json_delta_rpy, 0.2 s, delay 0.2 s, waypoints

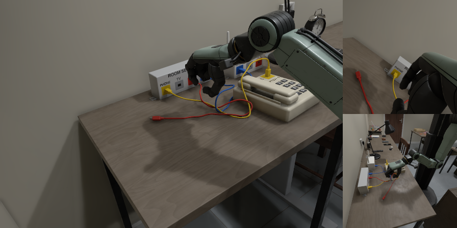R 302 -480 854, 15 -29 -94, 30 -90 32, 11, tips 22 35 128, 23 78 131, 8 52 89, -14 48 80. Base. Camera 542 133 1172, -20 -84 -51, -95 29 -11

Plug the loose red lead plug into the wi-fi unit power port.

{"arm": {"position": {"x": 58.2, "y": -13.0, "z": -19.8}, "rotation": {"roll": 9.8, "pitch": -11.4, "yaw": -19.7}, "grip": 0.10, "thumb": {"thumb_x": 0.1, "thumb_y": -0.2, "thumb_z": 0.0}, "index": {"index_x": 0.0, "index_y": -0.2, "index_z": -0.1}, "middle": {"middle_x": 0.0, "middle_y": 0.5, "middle_z": -0.4}, "ring": {"ring_x": 0.0, "ring_y": 0.0, "ring_z": -0.1}}, "base": {"forward": 0.1, "left": 0.0, "turn_left": 0.0}}
